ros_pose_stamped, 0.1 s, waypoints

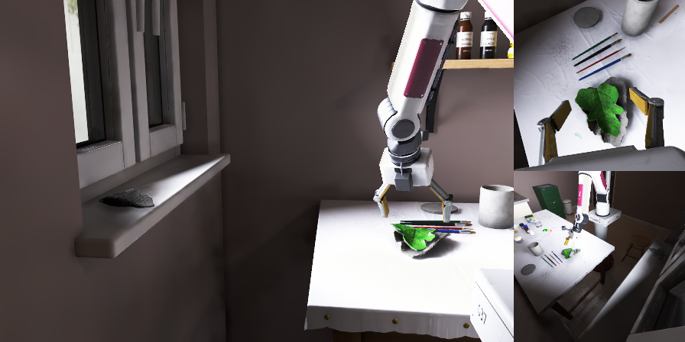R 147 -584 69, -22 -49 -84, -94 34 5, 124. Camera 330 545 385, 16 -97 -19, -99 -16 -2
pose: {position: {x: 0.1468, y: -0.5836, z: 0.0689}, orientation: {x: 0.556, y: -0.782, z: 0.142, w: 0.244}}
gripper: {position: 0.1240}

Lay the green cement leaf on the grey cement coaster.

pose: {position: {x: 0.1479, y: -0.5959, z: 0.0523}, orientation: {x: 0.549, y: -0.763, z: 0.169, w: 0.297}}
